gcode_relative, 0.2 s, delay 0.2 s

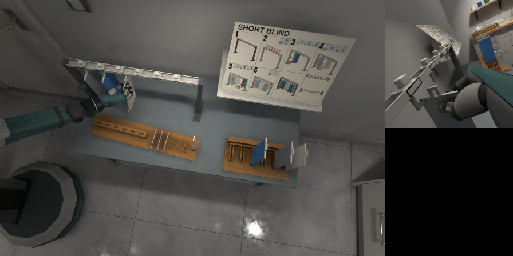R 691 604 284, 15 91 -39, 99 -16 1, 0, tips 16 42 124, 21 52 126, 3 52 123. Base. Camera 1033 170 1316, -3 27 -96, 99 16 1

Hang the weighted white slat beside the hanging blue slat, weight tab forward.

G91 G1 X-1.8 Y8.3 Z-0.3 A0.2 B-1.7 C0.6 S0.0
